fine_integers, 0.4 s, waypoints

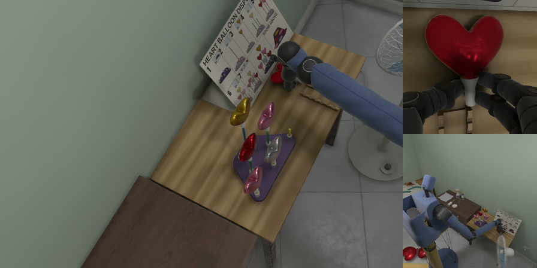R 838 -613 27, 1 -26 -97, -6 -96 26, 13, tips 0 -18 175, 15 19 178, -15 17 177. Base. Camera 434 237 1526, 35 -29 -89, -83 -54 -16
83779,-61313,2726,28765,-788,256,1269,0,-1765,17537,1517,1852,17781,-1517,1655,17693,0,0,0

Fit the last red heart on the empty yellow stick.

83289,-59647,6328,28747,-1161,1669,8,0,767,16299,1517,-430,16870,-1517,-132,16966,1,-1,4
